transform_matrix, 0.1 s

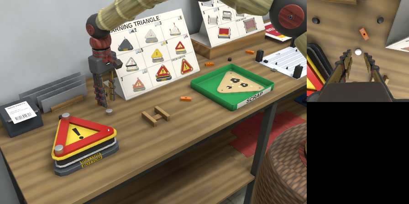R 759 236 72, -2 0 -100, 23 -97 -1, 38. Base. Camera -140 688 709, 67 -50 -55, -60 -80 -1
matrix: 0.973 0.230 -0.023 0.759 0.230 -0.973 0.004 0.236 -0.021 -0.009 -1.000 0.072; gripper: 0.038
base: 0.000 0.000 0.000

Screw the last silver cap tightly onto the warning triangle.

matrix: 0.973 0.230 -0.012 0.758 0.230 -0.973 0.003 0.237 -0.011 -0.006 -1.000 0.056
